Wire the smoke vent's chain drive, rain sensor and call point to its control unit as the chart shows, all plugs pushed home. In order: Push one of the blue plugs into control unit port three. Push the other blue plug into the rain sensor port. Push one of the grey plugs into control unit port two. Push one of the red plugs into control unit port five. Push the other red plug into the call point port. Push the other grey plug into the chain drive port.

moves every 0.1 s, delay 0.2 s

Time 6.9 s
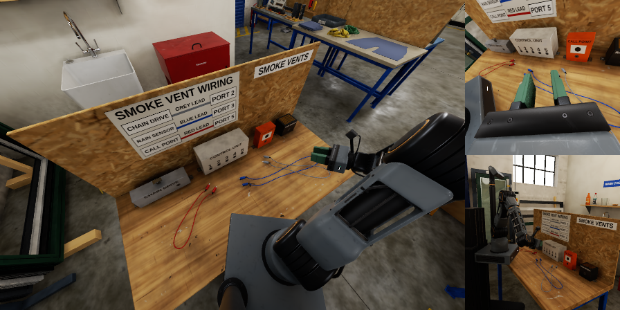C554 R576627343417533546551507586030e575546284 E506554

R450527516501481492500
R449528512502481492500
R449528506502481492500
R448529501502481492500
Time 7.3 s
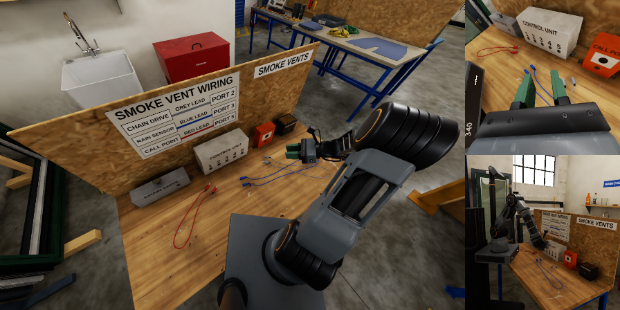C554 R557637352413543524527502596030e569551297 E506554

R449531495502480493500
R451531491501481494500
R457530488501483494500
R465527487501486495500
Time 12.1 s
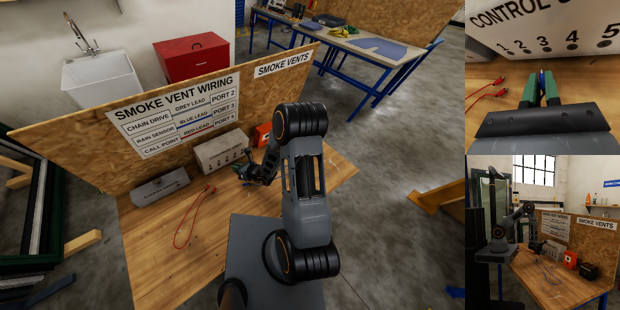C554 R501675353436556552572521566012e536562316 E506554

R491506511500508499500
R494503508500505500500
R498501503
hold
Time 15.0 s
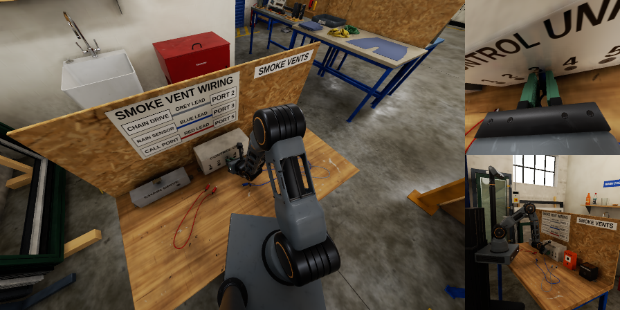C554 R493677365447558562583521551015e525565316 E506554

hold
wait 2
R505494495500501500500
R510486490
R515480484501497500500
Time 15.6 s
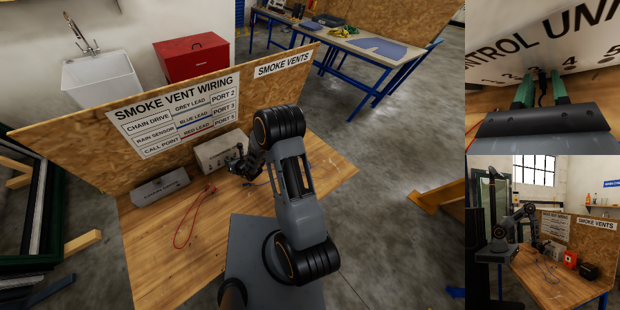C554 R493677365447558562583521551030e525565316 E506554

R519478480502491499500
R520481479503484499500
R518486479504478499500
R516492480505475499500
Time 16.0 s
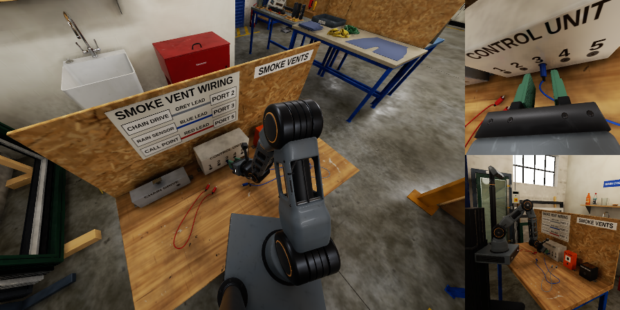C554 R499669358445558560581519556030e531557311 E506554

R515495482506474499500
R513498483506473499500
R512501485505473499500
R511503485505472498500
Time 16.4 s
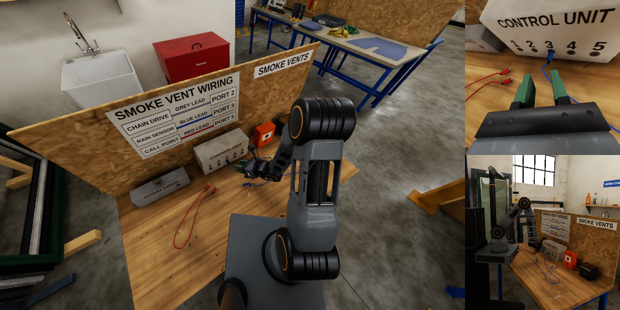C554 R506665350429555544560514579030e543555309 E506554

R511504486505472497500
R511507487505472496500
R510509488505472496500
R509511490503475496500
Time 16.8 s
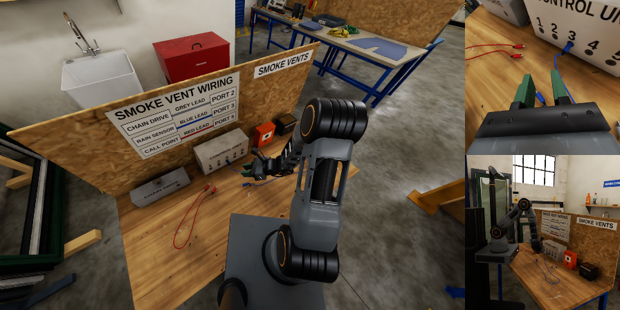C554 R512666343417555513519504598030e550557311 E506554

R508512491502478497500
R505514493501483498500
R503515496499489498500
R502510498499495499500
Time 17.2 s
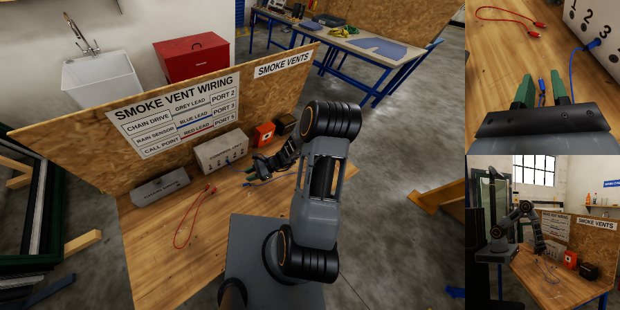C554 R516670338421559485480499598030e552561315 E506554

hold
R500501500
hold
hold
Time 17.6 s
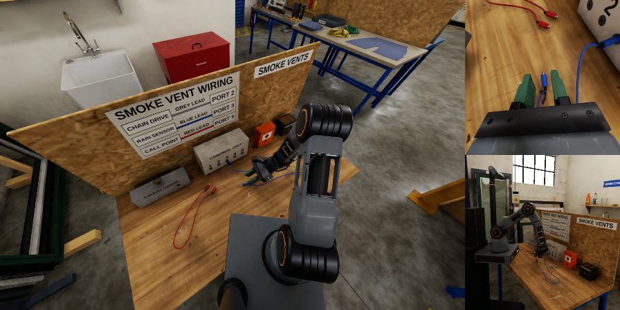C554 R517674337423560477470500596030e552565318 E506554

hold
R497507498500500500492
R495515497
R495520498500500499500
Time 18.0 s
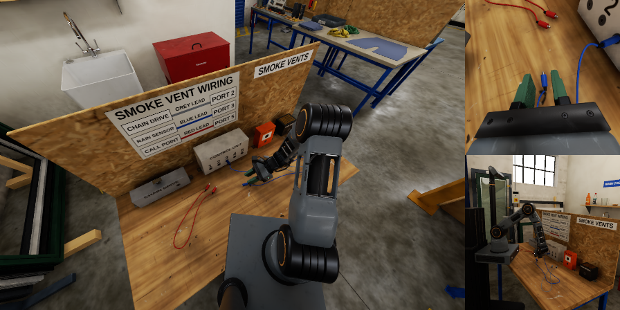C554 R517675337423560477471500596030e551565318 E506554

R496521498
R498516499
R500510500500500500500
R500505500
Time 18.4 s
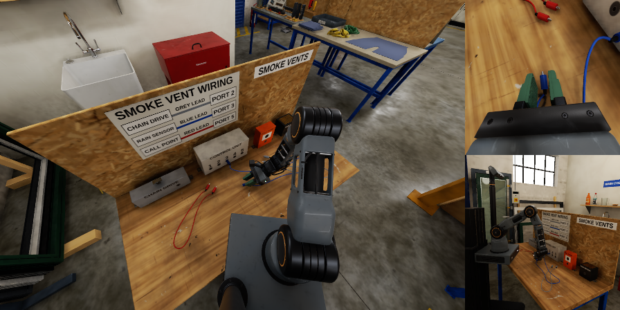C554 R515683336424560476470500595022e550571323 E506554

R500502500
hold
R500501500500500500478
hold
hold
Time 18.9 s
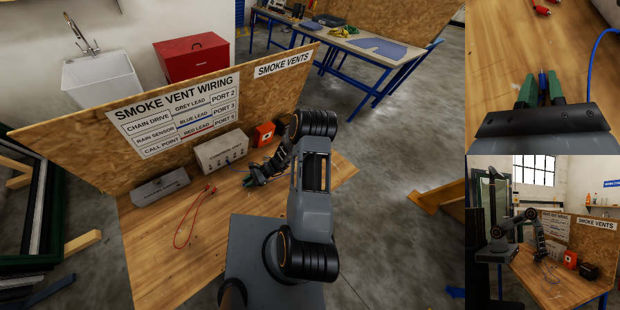C554 R515685336424560476470500595022e551573324 E506554

hold
hold
hold
hold
hold
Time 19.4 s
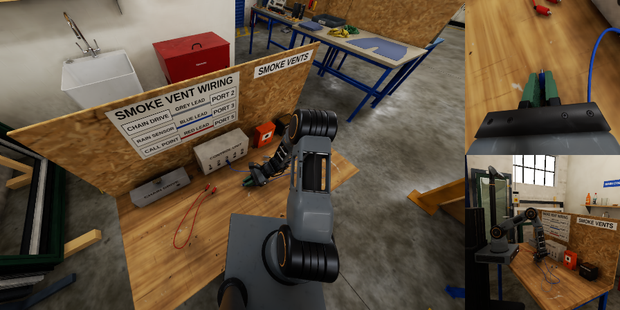C554 R515685336424560476470500595012e551573324 E506554

R500492501501500500500
R503483504503502499500
R513480511502508498500
R525481521500515497500
R534485529499520497500
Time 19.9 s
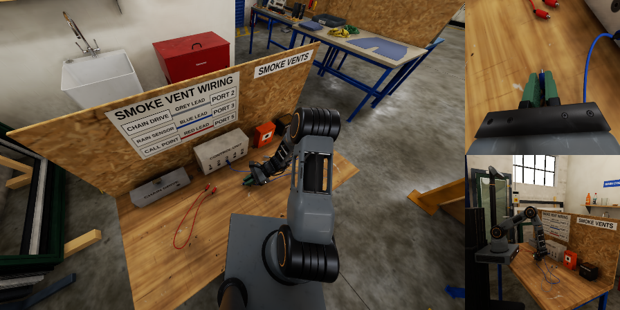C554 R515682336424561478471498596012e551570322 E506554

R540489534499522496500
R543493537498523496500
R543494538498523497500
R543496538498523498500
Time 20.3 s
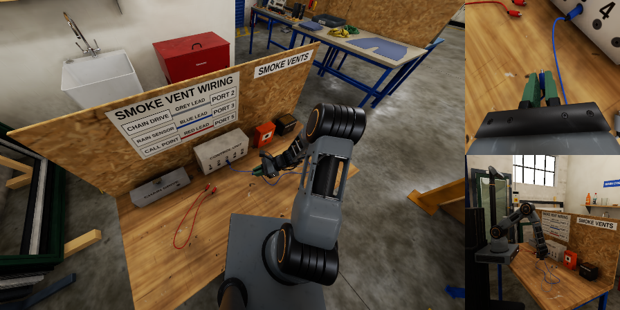C554 R527676346424564496495500600012e559564316 E506554

R544497539498522498500
R545498540499522498500
R545499540499521499500
R545499541500521500500
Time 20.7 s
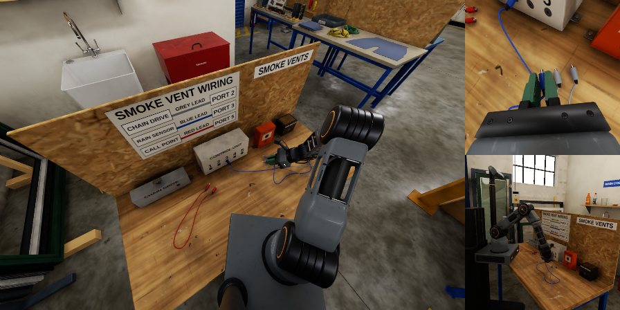C554 R548673365430568522533503594011e567566315 E506554

R545500542500520500500
R545501543501519501500
R544502544502519501500
R542503545503518502500
